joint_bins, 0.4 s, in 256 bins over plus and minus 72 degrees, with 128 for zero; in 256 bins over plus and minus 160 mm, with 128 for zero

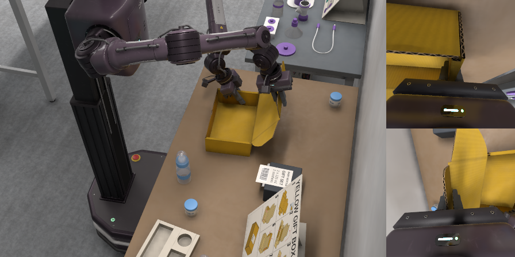R joints 111 8 -127 74 -55 12 69, 632 -53 218, 30 0 -95, -95 -1 -30, 11. L joints 71 39 -111 106 -41 -50 142, 472 128 28, 52 1 -86, -1 100 1, 9. Torso joints 793. Base. Camera 662 -1289 1456, -18 64 -74, 98 21 -6

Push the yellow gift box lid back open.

109 130 129 124 145 89 122 23 128 128 128 129 127 128 128 0 127 128 128 128
